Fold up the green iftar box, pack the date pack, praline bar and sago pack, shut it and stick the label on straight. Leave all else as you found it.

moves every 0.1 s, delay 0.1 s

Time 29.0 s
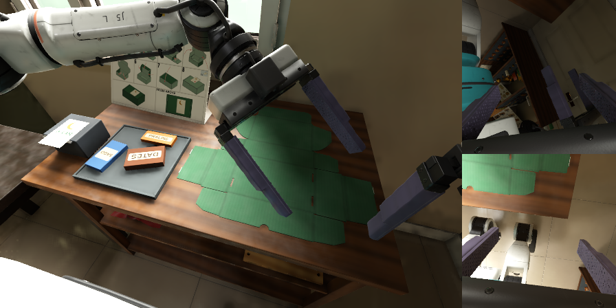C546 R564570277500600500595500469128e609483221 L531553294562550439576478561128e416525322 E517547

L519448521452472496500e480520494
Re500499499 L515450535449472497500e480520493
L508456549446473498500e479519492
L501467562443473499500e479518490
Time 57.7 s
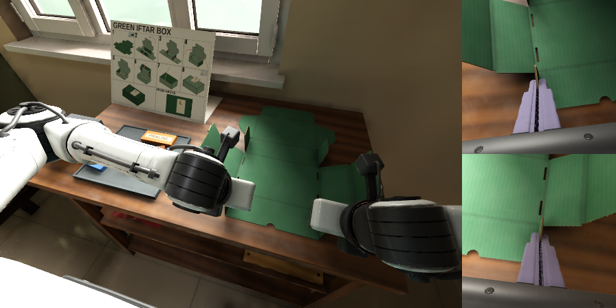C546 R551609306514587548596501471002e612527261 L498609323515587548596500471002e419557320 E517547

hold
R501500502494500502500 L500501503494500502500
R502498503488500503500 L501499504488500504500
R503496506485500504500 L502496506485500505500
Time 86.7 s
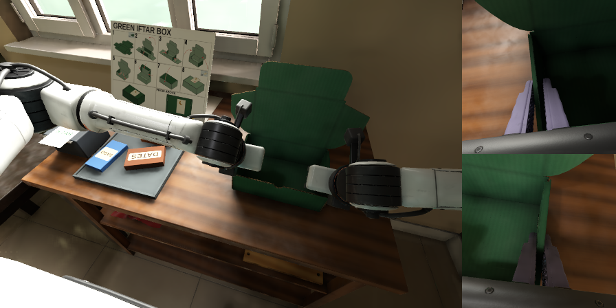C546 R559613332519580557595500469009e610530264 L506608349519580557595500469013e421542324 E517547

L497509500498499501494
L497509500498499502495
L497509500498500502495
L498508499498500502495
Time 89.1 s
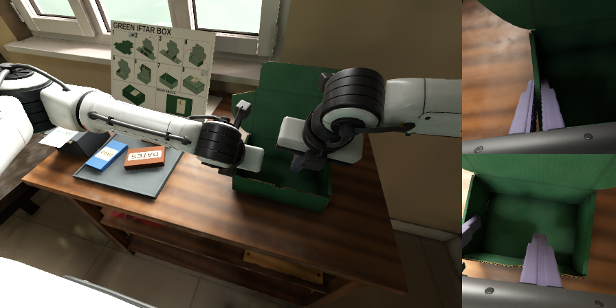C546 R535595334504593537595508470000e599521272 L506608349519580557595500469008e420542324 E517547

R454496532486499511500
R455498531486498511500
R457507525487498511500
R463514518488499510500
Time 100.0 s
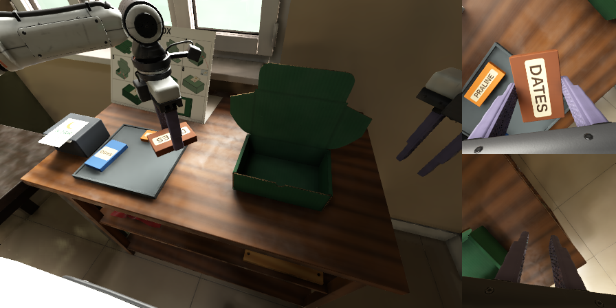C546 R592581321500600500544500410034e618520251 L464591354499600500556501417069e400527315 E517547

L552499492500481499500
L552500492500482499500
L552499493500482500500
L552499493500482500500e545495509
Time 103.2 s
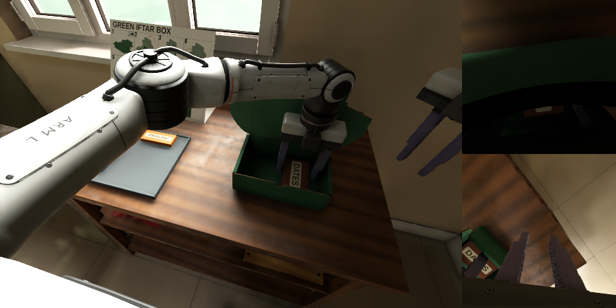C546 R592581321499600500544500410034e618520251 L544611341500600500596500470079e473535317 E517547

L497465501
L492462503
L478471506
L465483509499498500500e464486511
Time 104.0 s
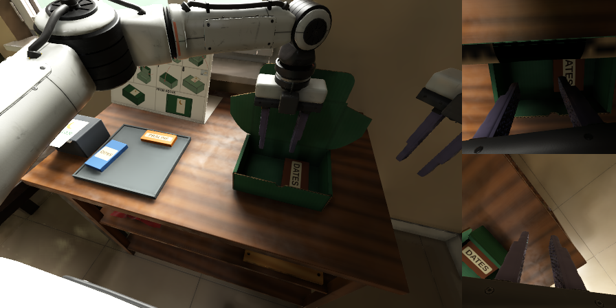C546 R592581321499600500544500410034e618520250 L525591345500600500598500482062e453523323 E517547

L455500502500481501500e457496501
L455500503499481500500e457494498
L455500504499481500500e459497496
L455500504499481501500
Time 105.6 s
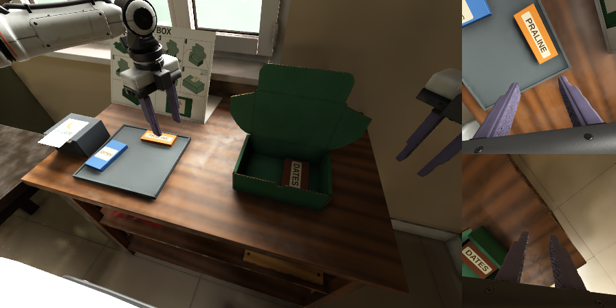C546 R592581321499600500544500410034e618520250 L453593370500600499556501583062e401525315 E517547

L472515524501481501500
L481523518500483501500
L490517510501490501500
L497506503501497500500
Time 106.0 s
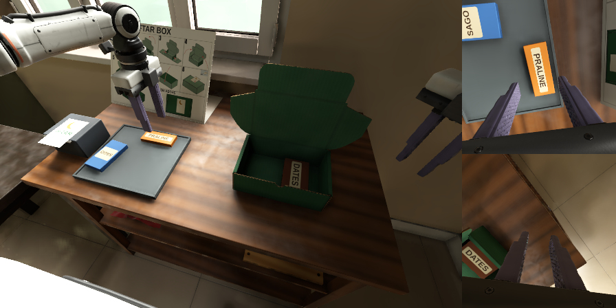C546 R592581321499600500544500410034e618520250 L441599380501600499531501595062e402529316 E517547

hold
L500500500
L500504500
L500521500e500505500
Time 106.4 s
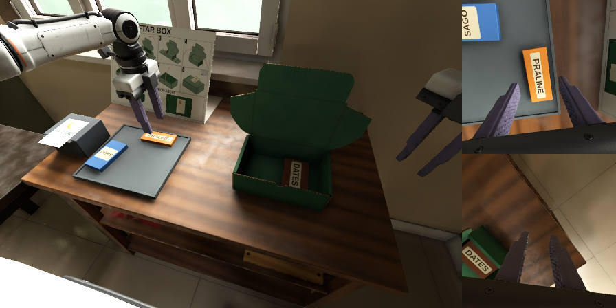C546 R592581321499600500544500410034e618520250 L440601381501600500528500596062e402529316 E517547

L500538500e502512502
L499534500e502512502
L499520500
L500508499
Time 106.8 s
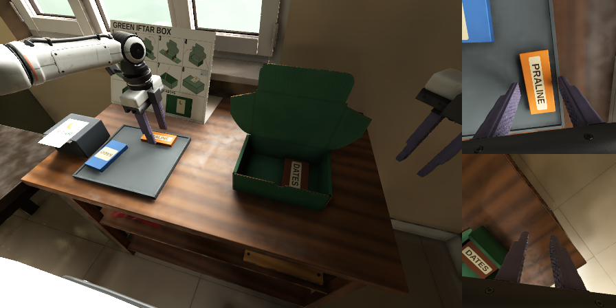C546 R592581321499600500544500410034e618520250 L440613381500600500528500596062e403533317 E517547

hold
hold
L500499501500500500478
hold
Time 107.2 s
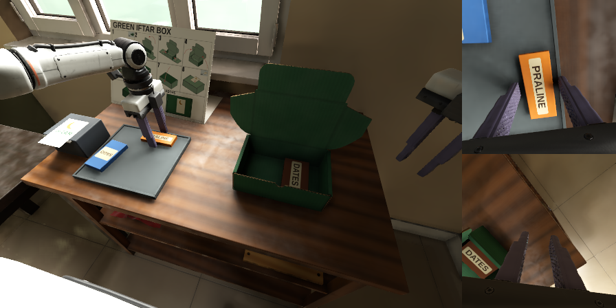C546 R592581321499600500544500410034e618520250 L440615381501600500528500596062e402534317 E517547

hold
hold
hold
hold
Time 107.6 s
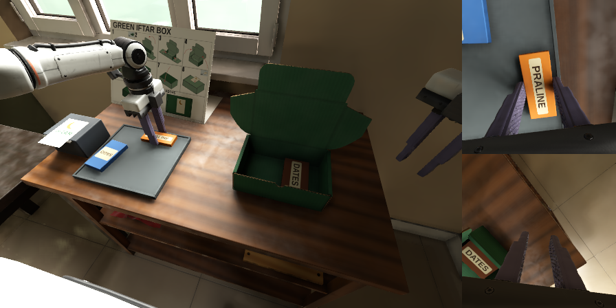C546 R592581321499600500544500410034e618520250 L440615381501600500528500596044e403534317 E517547

L500498500
L500488500500500500495
L501478500
L500483500
hold
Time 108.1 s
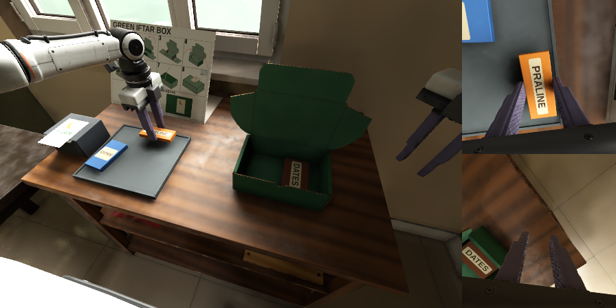C546 R592581321499600500544500410034e618520251 L440609381501600500528500596044e402532317 E517547

L500500500
hold
hold
hold
L505486498500508500500
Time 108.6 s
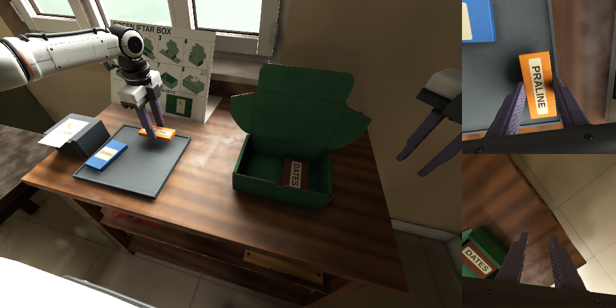C546 R592581321499600500544500410034e618520250 L440608381500600500528500596044e402532317 E517547

L510473497500517500500
L513468496500520500500
L515471495500519500500
L519476491500519500500e505488502
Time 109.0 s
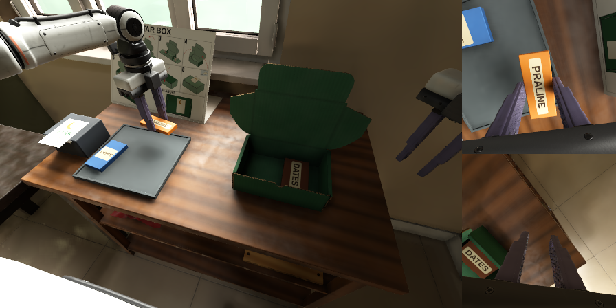C546 R592581321499600500544500410034e618520251 L444598379501600500550500587044e403529317 E517547

L523483486500519500500e504489501
L526491483500519500500e505492502
L528496482499519500500
L529498482499519500500
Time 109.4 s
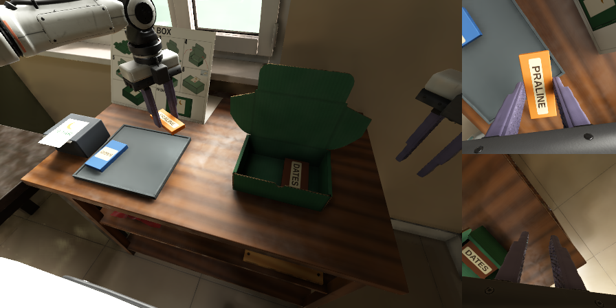C546 R592582321499600500544500410034e618520251 L455592373500600500572500569044e404524317 E517547

L528499481500519500500
L528499481500519500500
L529499482499519500500
L530499484499519500500
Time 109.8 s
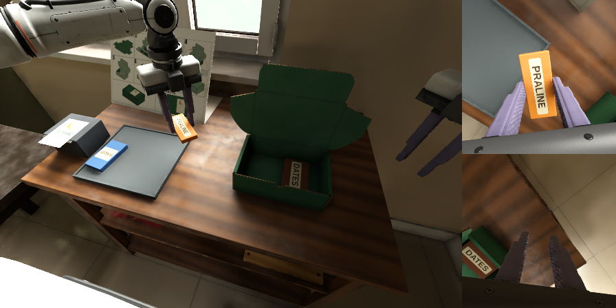C546 R592581321499600500544500410034e618520251 L467591365500600500589500545044e407524318 E517547

L530499485500519499500
L531500487500519499500e517497506
L532500489500519500500e522496507
L532500490500519500500e523498507
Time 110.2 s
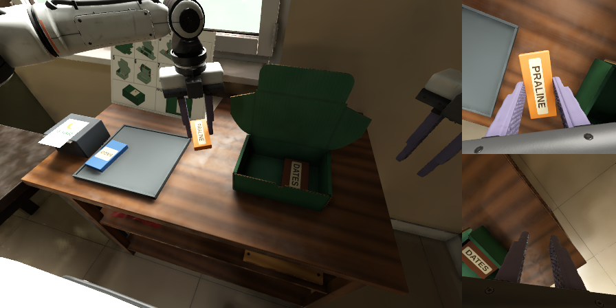C546 R592581321500600500544500410034e618520251 L480591358500600500598500518044e414524321 E517547

L532500490500519500500e523500506
L532500490500519499500e524501506
L533499491500519499500e525500505
L533499492500518500500e527499504
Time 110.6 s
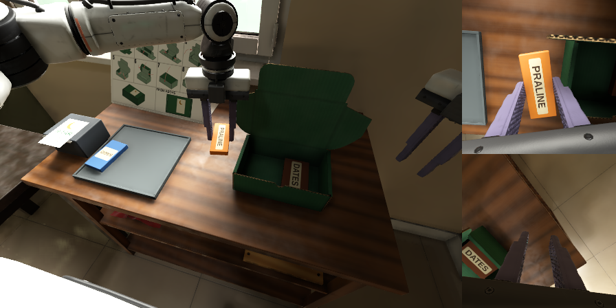C546 R592582321499600500544500410034e618520250 L494591354500600499599500489044e424523323 E517547

L533500493500516500500
L533500493501509500500
L533500494501503499500
L533503494
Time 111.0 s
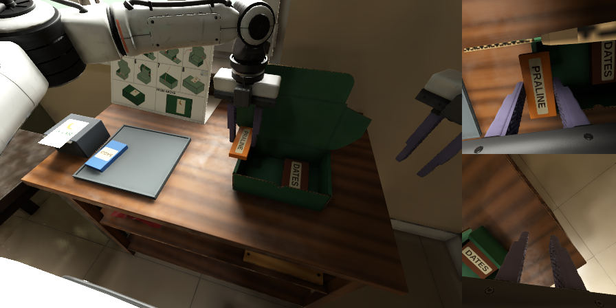C546 R592582321500600500544500410034e618520250 L509591350499600500595500470044e437523325 E517547

L530508494
L523517495500500500500
L516526497e515509499
L509532498
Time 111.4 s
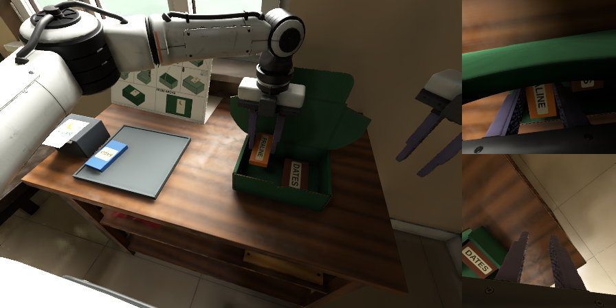C546 R592582321499600500544500410034e618520251 L520597348500600499595500470044e448526324 E517547

L505532499
L502533499
L501532500
L500524500
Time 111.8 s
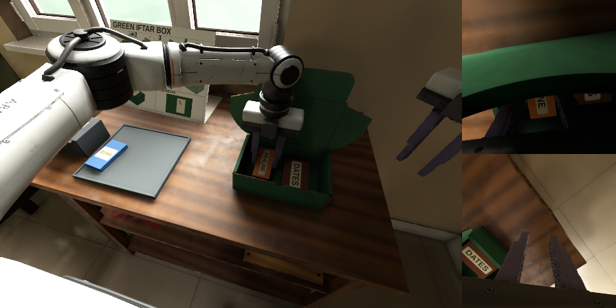C546 R592581321499600500544500410034e618520250 L522611347500600499595500470044e452532324 E517547

L500514500500500500511
L500506500
hold
hold
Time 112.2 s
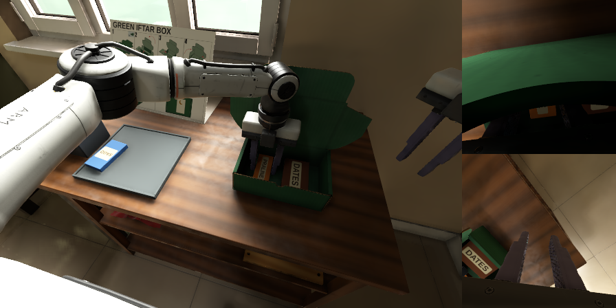C546 R592581321499600500544500410034e618520250 L523616347500600500595500470055e452536324 E517547

hold
hold
L500487500
L500475500
L500469500e500481500
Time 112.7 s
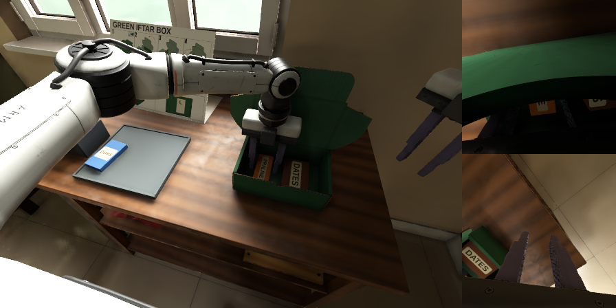C546 R592581321499600500544500410034e618520250 L522612347500600500595500470055e452535324 E517547

L499469500500500500523
L493463502
L485459504
L469469509
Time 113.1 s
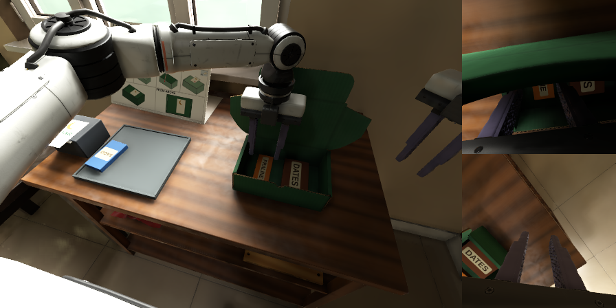C546 R592582321499600500544500410034e618520250 L520598348500600500595500470055e450528324 E517547

L454485511
L447496511499501500500e454496499
L446500508e454497496
L446501506500502501500e454500493
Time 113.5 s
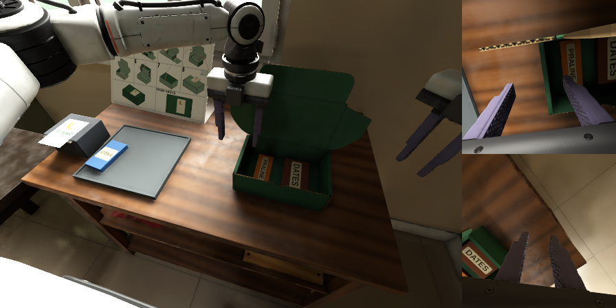C546 R592582321499600500544500410034e618520250 L501592353501600500595499469078e434524325 E517547

L445502505500502501500e455501490
L445502505
L446502505499501500500
L446502505499502501500
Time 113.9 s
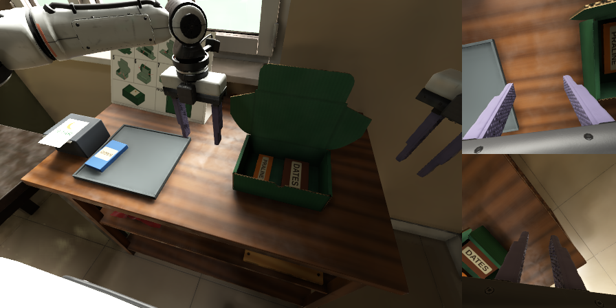C546 R592582321499600500544500410034e618520250 L477592355501600500594500467078e413524320 E517547

L445502505500502501500
L445502505
L446502505500501500500e468504479
L446503505500502501500e471503478
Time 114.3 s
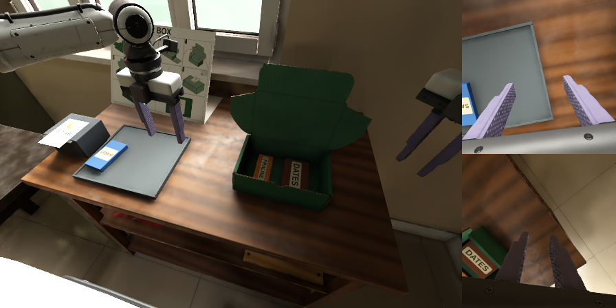C546 R592581321499600500544500410034e618520250 L453593358501600500594499465078e396527313 E517547

L446502505500502501500e474503478
L446502505e477504479
L445502505500501501500e480504480
L445502505500502501500e483504482
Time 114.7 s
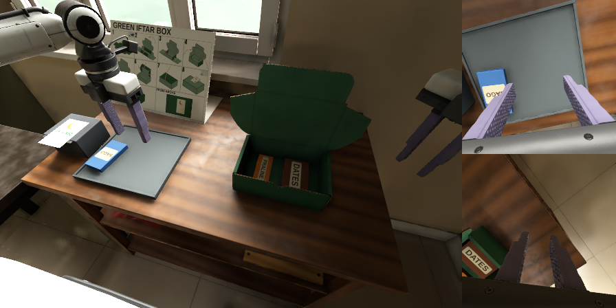C546 R592582321499600500544500410034e618520250 L430594361500600500593500462078e384529303 E517547

L447504505500502500500
L454514504
L464522504500501501500
L480517502
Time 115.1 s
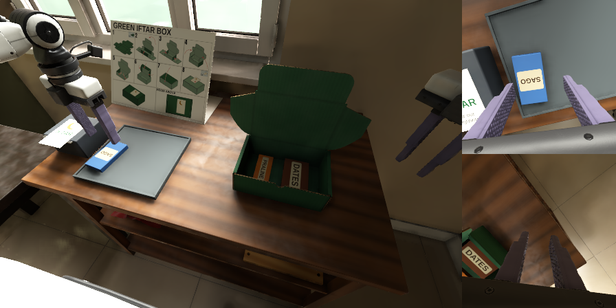C546 R592582321499600500544500410034e618520251 L408598363501600500592499460078e377531295 E517547

hold
hold
hold
L500520499
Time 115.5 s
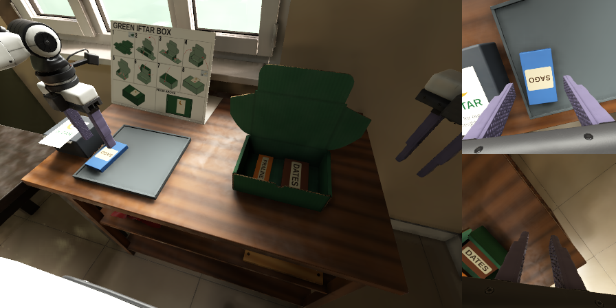C546 R592582321499600500544500410034e618520251 L405601363500600500591500459078e376533294 E517547

L500539498500499500500
L499535498
L500519499
L500508500
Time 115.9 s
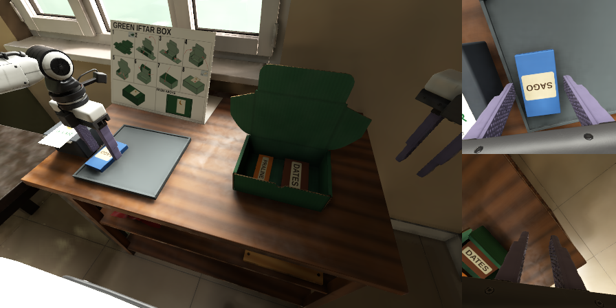C546 R592582321499600500544500410034e618520250 L405614362500600499592500460078e376535294 E517547

hold
hold
L500500500500500500478
hold
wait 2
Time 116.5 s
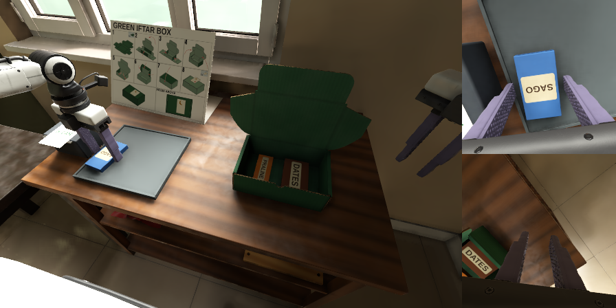C546 R592582321499600500544500410034e618520250 L405615362500600500592500460078e376536295 E517547

hold
hold
L500497500
L500487500500500500495
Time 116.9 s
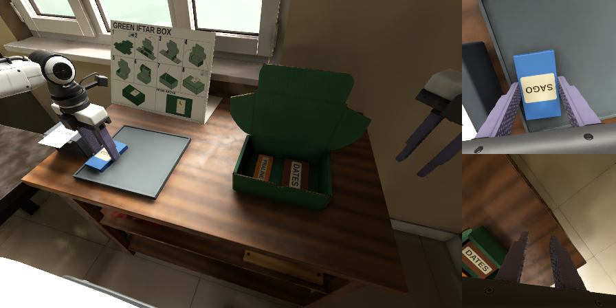C546 R592582321499600500544500410034e618520250 L405615362500600500592500460059e376536294 E517547

L500478500
L500483500
hold
hold
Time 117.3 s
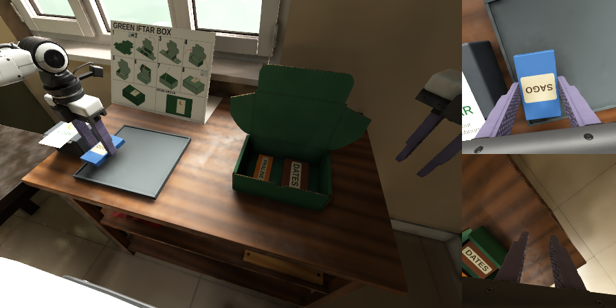C546 R592582321499600500544500410034e618520251 L405608363500600500592500460059e375534294 E517547

hold
L508479498
L518459495500499500500e502488501
L530459493500498500500
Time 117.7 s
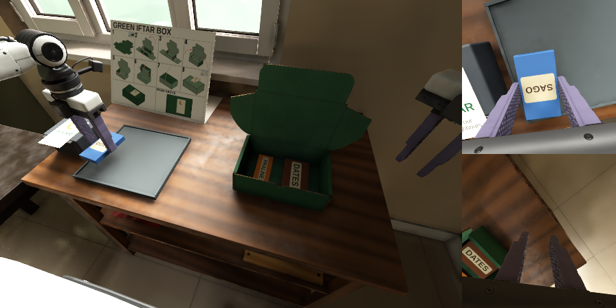C546 R592582321499600500544500410034e618520250 L407603362500600500592500460059e376534294 E517547

L540471493
L547485493499499500500
L552495493
L554500493500499499500
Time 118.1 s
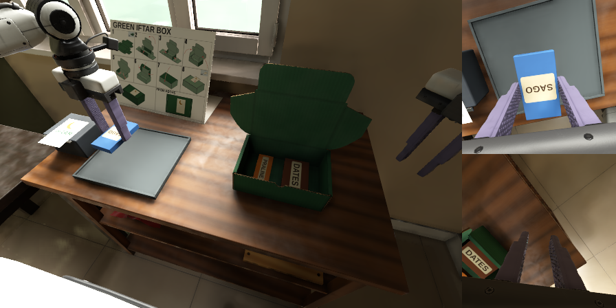C546 R592581321499600500544500410034e618520250 L425592359499600500593501463059e379529298 E517547

L554500493500498499500e520494520
L553499493e524491521
L553499493500499500500
L553500493500498500500
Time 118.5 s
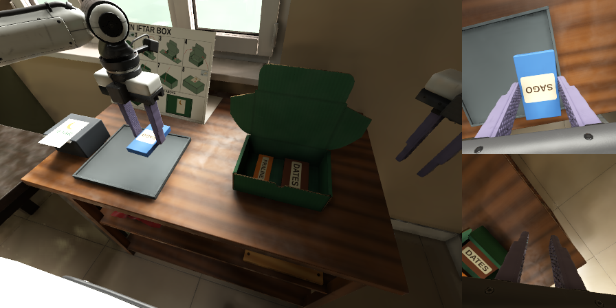C546 R592581321500600500544500410034e618520251 L448591355499600500593501465059e389526307 E517547

L554499493
L553499493500499499500
L553499493500499499500
L554499493500498499500e540494517
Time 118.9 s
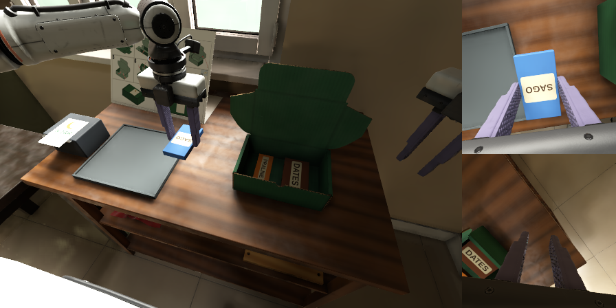C546 R592581321500600500544500410034e618520250 L472591352499600499594501467059e403525317 E517547

L553500493e542494515
L553500493501499499500e542496512
L553500493501499499500e545499510
L553499493500499500500e547500507
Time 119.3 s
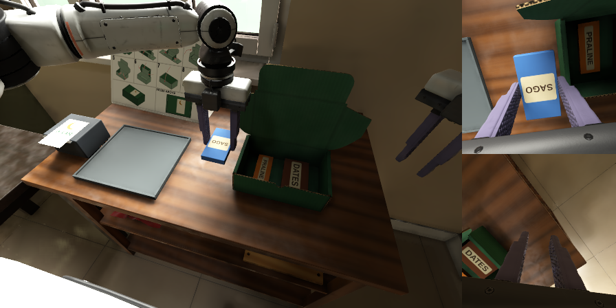C546 R592582321500600500544500410034e618520250 L495592348500600500595500469059e422523323 E517547

L553499493e550499504
L554499494e550499500
L554499494501500499500e549499496
L553499493
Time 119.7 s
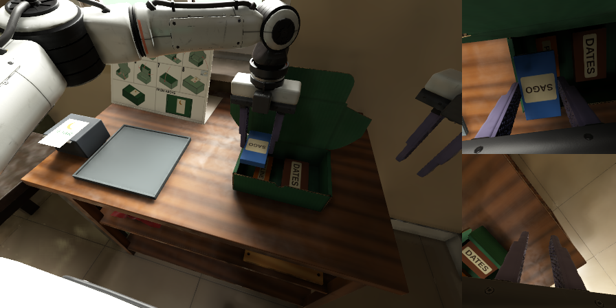C546 R592582321500600500544500410034e618520250 L518591345499600499595501470059e444523324 E517547

L552501493
L547512494
L539525495
L523539497
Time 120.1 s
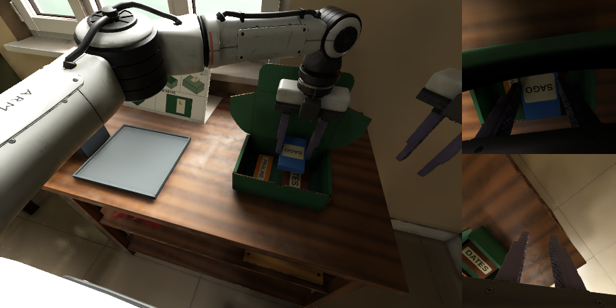C546 R592581321499600500544500410034e618520251 L540594341499600499595501470059e467525320 E517547

L509546499e509523498
L501535501e501517501
L500518501500500499511e499508501
L500507501
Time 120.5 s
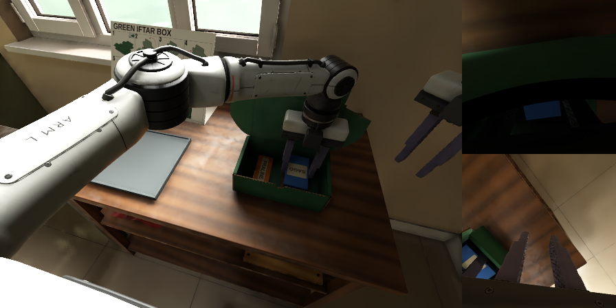C546 R592583321499600500544500410034e618521250 L544611340500600499595500470059e473535317 E517547

L499502500
hold
hold
hold
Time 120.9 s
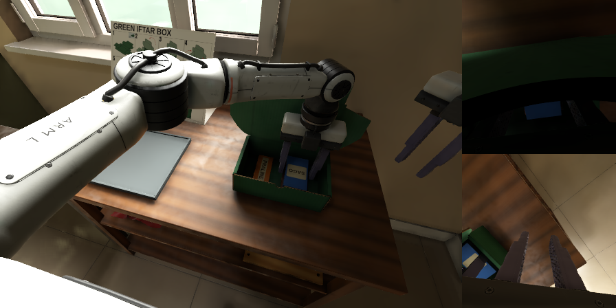C546 R592582321499600500544500410034e618521250 L544612341500600499595500470070e473536317 E517547

L500485500
L500470500
L500466500
L499471500
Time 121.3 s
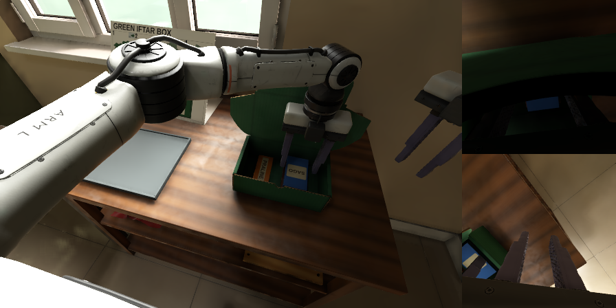C546 R592582321499600500544500410034e618521251 L544604341500600500595500470070e472533318 E517547

L495474500
R499498500500501500500 L489476500e489485503
R493488503500507500500 L484478499500501500500e485484505
R486477507500514500500 L481480499500504501464
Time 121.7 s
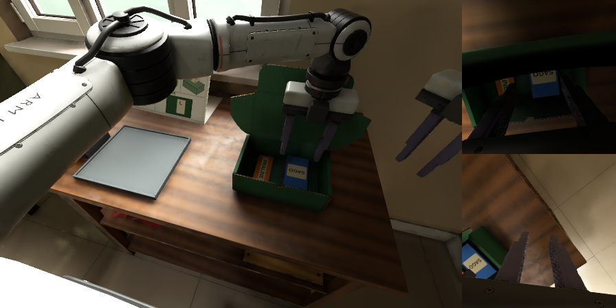C546 R592581321499600500542500409034e618520251 L541592341500600500595500470070e470526318 E517547

R483472508499516500500 L479482499500510500500
R483472509499517500500 L478484500499516500500
R483474512500517499500 L477485501499518500500
R483477516500516500500 L477485501499518500500
